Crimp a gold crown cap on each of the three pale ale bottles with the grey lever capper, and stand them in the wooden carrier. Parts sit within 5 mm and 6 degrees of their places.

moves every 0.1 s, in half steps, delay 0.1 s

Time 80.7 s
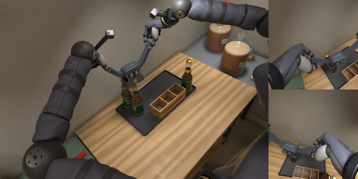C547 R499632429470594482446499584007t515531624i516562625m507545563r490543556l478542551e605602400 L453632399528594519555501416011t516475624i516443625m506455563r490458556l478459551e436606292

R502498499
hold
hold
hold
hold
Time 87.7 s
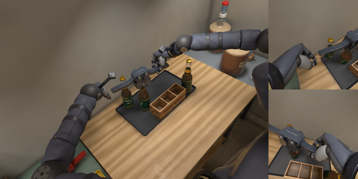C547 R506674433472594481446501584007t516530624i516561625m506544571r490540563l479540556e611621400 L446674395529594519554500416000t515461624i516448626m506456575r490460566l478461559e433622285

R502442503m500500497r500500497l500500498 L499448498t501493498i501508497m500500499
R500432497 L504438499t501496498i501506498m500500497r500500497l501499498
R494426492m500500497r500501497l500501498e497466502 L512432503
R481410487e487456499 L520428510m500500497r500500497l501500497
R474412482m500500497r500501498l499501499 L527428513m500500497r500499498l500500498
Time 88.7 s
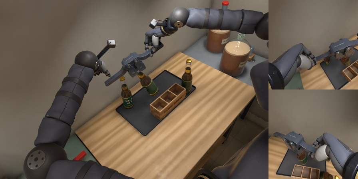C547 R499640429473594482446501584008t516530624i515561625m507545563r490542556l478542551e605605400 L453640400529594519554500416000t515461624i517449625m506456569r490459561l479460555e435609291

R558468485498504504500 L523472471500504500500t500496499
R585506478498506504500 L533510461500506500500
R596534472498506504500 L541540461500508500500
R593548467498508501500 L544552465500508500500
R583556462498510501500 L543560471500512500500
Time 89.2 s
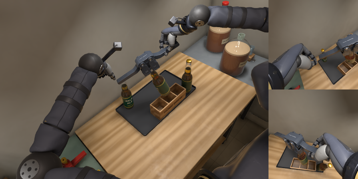C547 R518641424470594483450500587008t516529625i515561625m507545563r490543556l478543550e622605399 L461641392530594517550500413000t515461624i517450625m506456569r490459561l479460555e433608286

R574564456497514502500e578522478 L540568476500514500500i500503499
R566572452498516504500 L538576485500516500500e496526495
R562588450497518500500 L537580493500518500500t500496499
R558618448494520495500 L536584501500520500500i501503499
R552640452491520494500 L531592509499522498500
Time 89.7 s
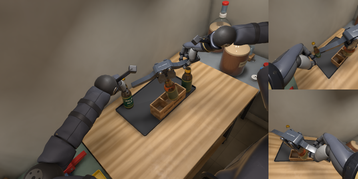C547 R538653412466593490464496593006t518529625i516555623m507545562r490543553l478542550e643610393 L472660386531594513537501407000t515461624i517450625m506456569r490459561l479460555e432616284

R541642458492520496500t500534486i504481490 L528594514499522498500
R487502517497500500500e498498501 L485500513499498498500t500496499i500501500e506524508 B500500500
R465480537i501494497 Lt500497499i500500499m500500501r500500501l500501501e496474495
Rt495532487i502490494 Lt500495498i500501499
R499514496498500501500t494533487 L497498500500498500500
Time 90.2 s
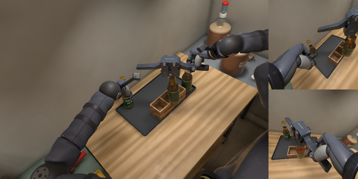C547 R542657411465593492469497595000t526531623i518546620m506545557r490543555l478542551e648613391 L474668388532594510531500405000t515461624i517449625m506456569r490459562l479460556e433621284

L507490493r500500499
Ri503485491 Lt501497499m500500499l500499499
L500500503
hold
Ll501500500
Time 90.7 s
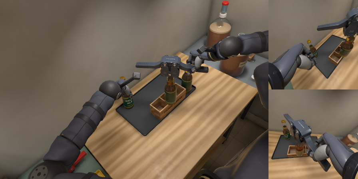C547 R542658410465593492470497595000t526532623i518547620m506545558r490543555l478542551e648613391 L474666387532594511532500405000t515460624i517448625m506456569r490459561l478460555e433620285

L498498497
hold
L500500500
hold
L503482500500502500500t500501500i500499501
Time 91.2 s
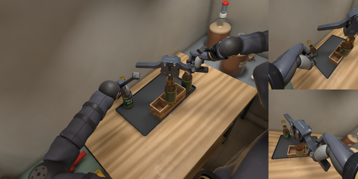C547 R542658410465593492470497595000t526532623i518547620m506545558r490543555l478542551e648613391 L474666387532594511532500405000t515460624i517448625m506456569r490459561l479460555e433620285

L507448500500506500500t500516502i499483503m500500503r500500502l500500502
L514422499500508503500t500530501i498470501m500500505r500501504l500501504
L517408500500510503500t500531500i499470499m500500505r500501505l500501504
L524406505500512503500i499476498r500500502
L531410512501514502500i499490498r500500501
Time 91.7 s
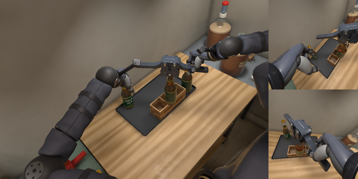C547 R542658410465593492470497595000t526532623i518547620m506545558r490543555l478542551e648613391 L477649387531595509526501403037t515489625i516418627m506456574r490460565l479461559e433614286

L544424520498518501500t500502500e519462543
L556438529500522503500i500501499e525462551
L567454538500524503500
L573470543500524503500
L576482546500526503500t500499500i500501500
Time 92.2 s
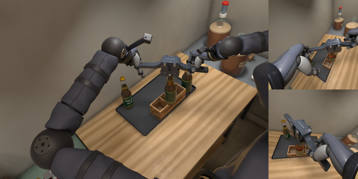C547 R542659410465593492470497595000t526532623i518547620m506545558r490543555l478542551e648613391 L492631395530595502507500400044t515494625i515413626m506456574r490460566l479461559e439604299

L576488546501526504500
L572494544502524503500
L569500541502522503500
L561508537501518502500e546498550
L555514532501514502500e542498541
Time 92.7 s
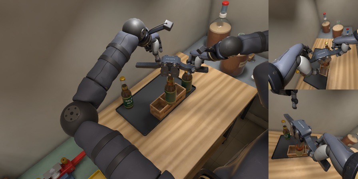C547 R542659410465593492470497595000t526532623i518547620m506545558r490543555l478542551e648613391 L512630407527596496484500401043t515493625i515414626m506456574r490460566l479461559e452603317

L547520528501510502500
L538520522501508502500
L525514514
L512508506501502502500
hold
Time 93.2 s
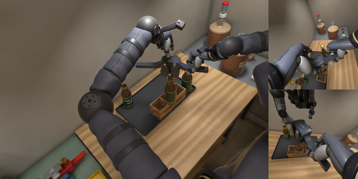C547 R542659410465593492470497595000t526532623i518547620m506545558r490543555l478542551e648613391 L522634413525597494476500403043t515493625i515414626m506456574r490460566l479461559e461604326

hold
hold
hold
L497514502
L494528505499500498500
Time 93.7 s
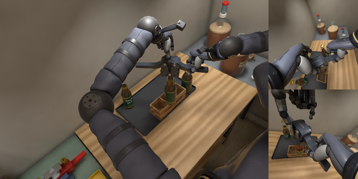C547 R542659410465593492470497595000t526532623i518547620m506545558r490543555l478542551e648613391 L522634413524597494476501403043t515493625i515414626m506456574r490460566l479461559e461604326

L492536503
L494536502
L498534501
L500530500
L499518498
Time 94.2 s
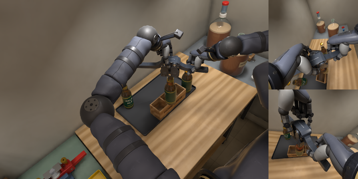C547 R542659410465593492470497595000t526532623i518547620m506545558r490543555l478542551e648613391 L521644414525597494476500403043t515493625i515414626m506456574r490460566l479461559e461610326

L499506498
hold
hold
Lt500497500i500504500
hold
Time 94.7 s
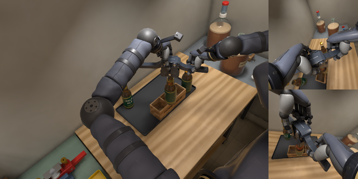C547 R542659410465593492470497595000t526532623i518547620m506545558r490543555l478542551e648613391 L521645414525597494476500403043t515493625i515414626m506456574r490460566l479461559e460611326

Lt500497500i500504500
Lt500497500i500505500
Lt500497500i500505500
Lt500497500i500505500
Lt500497500i500505500
Lt500496500i500505500
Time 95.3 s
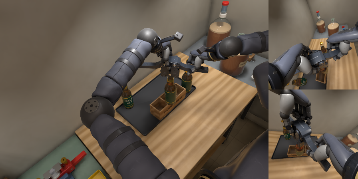C547 R542659410465593492470497595000t526532623i518547620m506545558r490543555l478542551e648613391 L521645414525597494476500403034t515488625i515422626m506456574r490460566l479461559e460611326

Lt500496500i500506500
Lt501496500i500506500
Lt501500500i500501500
Rt492531487 Lt500488498i501512497m500500499r500500499l500500499
Lt501477495i503524493m500500497r500500497l500500497
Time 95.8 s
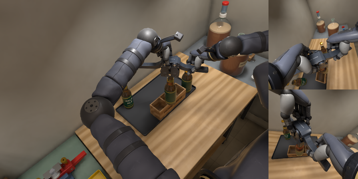C547 R542658410465593492470497595000t526532623i518547620m506545558r490543555l478542551e648613391 L521645414525597494476500403027t516484625i515427626m506456574r490460566l479461559e460611326

Lt502472492i504528490l501500497
Lt501478495i503524493m500500497r500500497
Lt502473493i504529490m500500497r500500497l501499498
Lt502470491i504532488m500500497l501500498
Lt502468490i505533487m500500497r500500497l500500498
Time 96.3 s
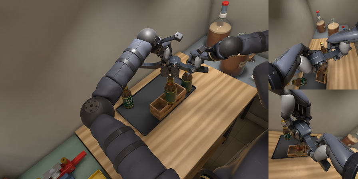C547 R542658410465593492470497595000t526532623i518547620m506545558r490543555l478542551e648613391 L521645414525597494476500403022t516480624i516430625m506456570r491460562l479461556e460611326

Lm500500497l500500498
Li502534486m500500497r499500497l500500498
Li506533487m500500497r499499498l500499498
R499494498 L497494500
R499486498 L497486500m500499498r500499499l500499499
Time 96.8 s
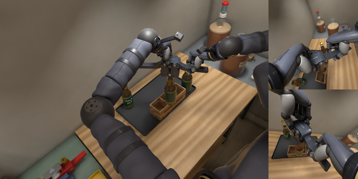C547 R542659410465593492470497595000t526532623i518547620m506545558r490543555l478542551e648613391 L521645414525597494476500403021t515479624i514430625m506456565r490460558l479460553e460611326

R497478500500498503500 L496478498
R493476500501494504500 L493472497502496499500
R488480501501492504500 L488478494502492499500r500499499l500499499e490478490
R484488502500490503500 L483484493500490500500e489482488
R481494504500488503500 L480490492500488500500
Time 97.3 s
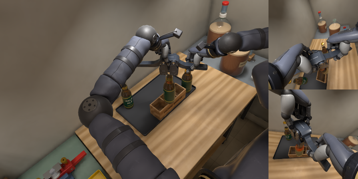C547 R541655410465593490467497594000t525532623i518547620m506545558r490543555l478542551e647612391 L519642414525597495479500402022t516479624i516429625m506455563r490459557l478459552e459608325

R479498505501486504500 L478494494500488500500i504534487r499498499
R479498505501486504500 L478494494500488500500
R481498504500486503500 L481494491500488500500
R480498502500486503500e485496506 L481494491500488500500
R478498504500486503500e480494507 L481494491500490500500
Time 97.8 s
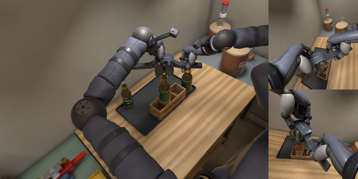C547 R535655412466593486455497589000t526532623i518547620m506545558r490543555l478542551e644613393 L513641413525597498492500400022t517479624i518429626m506455563r490457556l478458551e456606322

R479498505500486503500 L481494491500490500500
R479498505500486503500 L483496493500490500500
R479498505500488503500 L485494493500490500500
R482498503500490503500 L487494492499492498500
R487498499500492503500 L491494491499496498500
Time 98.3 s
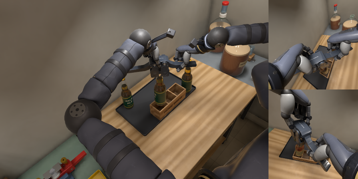C547 R529655414467593482445497584000t525532623i518547620m506545558r490543555l478542551e640612395 L507641412525597500504499400022t518479624i519429626m506455563r489457556l478458551e453605319

R492496499 L496494495502498499500
hold
R499498498498498501500
R500498497 Lt502469490
hold
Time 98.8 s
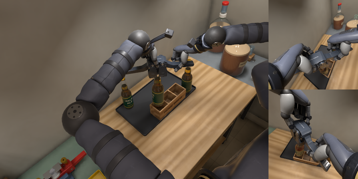C547 R527655414468593481442497582000t525532623i518547620m506545558r490543555l478542551e638612395 L505641411525597502508500400022t517479624i519429626m506455563r489457556l478458551e452605318

L504494495
hold
L505496496
R502500496500500500500 L505498496
R502502496 L505500494
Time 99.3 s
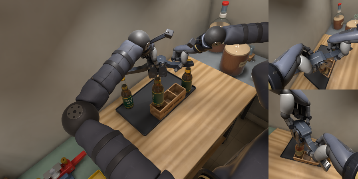C547 R527655414468593480442497581000t525532623i518547620m506545558r490543555l478542551e638612395 L505642411525597502508500400022t518479624i519429626m506455563r489457556l478458551e452605318

R501502494500498500500 L505500494500504497500
R503502493 L505500494
R503500493500500500500 L505500494500502497500
R502500496 L505500494500502497500
R500502497
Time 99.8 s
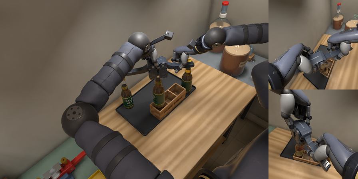C547 R528656413469593481442497581000t525532623i518547620m506545558r490543555l478542551e638612395 L506643411526597502508500400022t518479624i519429626m506455563r489457556l478458551e451606317

R500504497 L503500498
R500506497 L503504498
R500508497 L505506496
R500508497 L505506496t503469490
R500508497 L504506495
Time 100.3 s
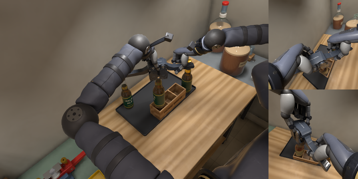C547 R528658413469593481442497581000t525532623i518547620m506545558r490543555l478542551e638613395 L506645411526596502508500400022t518479624i519429626m506455563r489457556l478458551e451607317

R500510497 L504506495
R500510497 L503506498
R500508497 L503508498
R500506497 L505504496
L505500496
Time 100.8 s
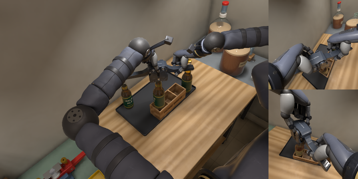C547 R528661413469593481442497581000t525532623i518547620m506545558r490543555l478542551e638615395 L506648410526596502508500400022t519479624i519430626m506455563r489457556l478458551e451609317

hold
Rt494531487
hold
R500502497 L503500498
R499514498 L503512498
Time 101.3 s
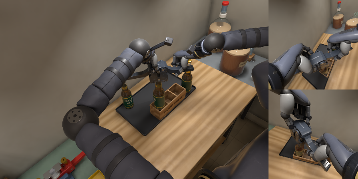C547 R528662413469593481442497581000t526532623i518547620m506545558r490543555l478542551e638615395 L506649410526596502508500400022t519479624i519430626m506455563r489457556l478458551e451609317

R499524498 L503522498
R499528498 L503526498
R499530498498500501500e496508501 L503528498
R499528498e491508501 L503528498
R500528497500500500500e496512501 L505526496500502497500
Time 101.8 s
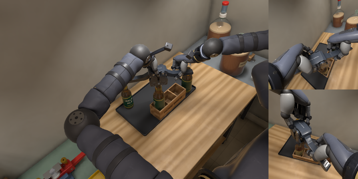C547 R528669413469593481442498581000t526532623i518547620m506545558r490543555l478542551e638617395 L505655411526596501508499400022t519479624i519430626m506455563r489457556l478458551e451612317

R500530497e496514501 L505528496
R500526500e496510501 L503526498
R500520500 L504518499
R500516497 L505512496
R500510497 L505508496
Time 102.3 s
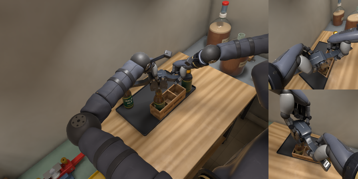C547 R527677413470593481442498581000t526532623i518547620m506545558r490543555l478542551e637620396 L505663411527596501508499400022t519479624i519430626m506455563r489457556l478458551e451617317

R500504497 L505504496
R500504497
hold
L504502499
hold
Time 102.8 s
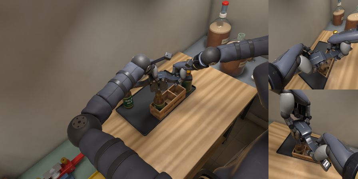C547 R528678413469593481442498581000t526532623i518547620m506545558r490543555l478542551e637621396 L505665410527596502508500400022t519479624i519430626m506455563r489457556l478458551e451618317

hold
R500494500498500501500 L500496500500500500500
hold
hold
Lt504469490i501534486
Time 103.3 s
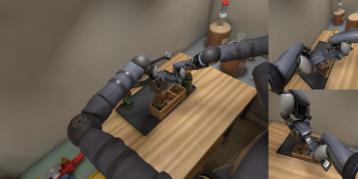C547 R527678413469593481442498582000t526532623i518547620m506545558r490543555l478542551e637621396 L505665411527596502508500400022t519479624i519430626m506455563r489457556l478458551e451617317

hold
R502494499 L499496498
hold
L497496500
hold
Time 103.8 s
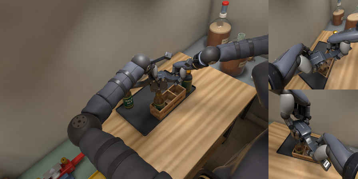C547 R527678413470593480442498581000t525532623i518547620m506545559r490543555l478542551e636621396 L506665411527596502507500400022t518479624i516430625m506455563r489457556l478458551e451618317

R500500497501500502500t495527490i503486493m500500502 L499500498500498500500t504473492i503528490
Rt497512497i501494497 Lt502488498i501512497
Rt500499500i500501500m500500501 Lt501500500i501500500
R502500499t500499500i500501500 Lt501502500i501498500
Rt500498500i500502500 Lt500502500i500497500
